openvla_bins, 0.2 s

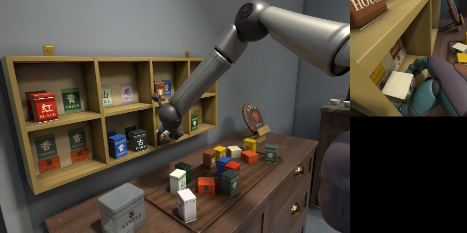R -49 79 883, -51 57 64, 69 -18 70, 65, tips 15 7 124, 24 87 125, 6 87 125, -10 41 63, -22 40 57. Base. Camera 1241, -4 -97 -22

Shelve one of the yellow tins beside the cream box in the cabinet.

143 127 114 128 128 128 172 128 128 128 128 128 128 128 128 128 128 128 128 128 128 128 128 128 128
